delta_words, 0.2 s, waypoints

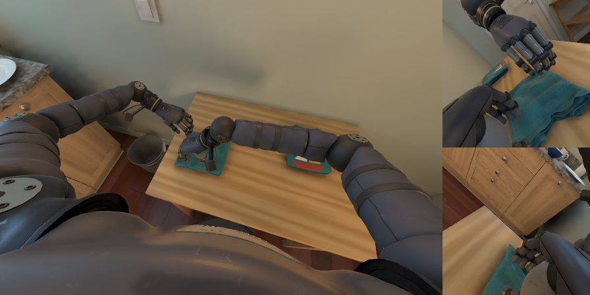R -102 564 265, -1 100 0, -99 -1 15, 36, tips 15 21 124, 21 73 125, 4 72 125, -13 73 122, -28 75 109. L -164 579 401, 29 95 -11, -88 31 35, 37, tips 14 -21 124, 21 -72 125, 4 -73 126, -13 -73 122, -28 -74 109. Camera 1431, 0 87 49, 100 0 0

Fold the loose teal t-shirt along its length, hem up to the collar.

R left 31 down 3 away 5 ccw 2 tipright 1 open 1t500500500i500500501m500500500r500501500l500500500 L right 3 down 1 away 12 tipaway 1 cw 1 tipleft 3 open 1t500501500i500500500m500500500r500500500l500500500
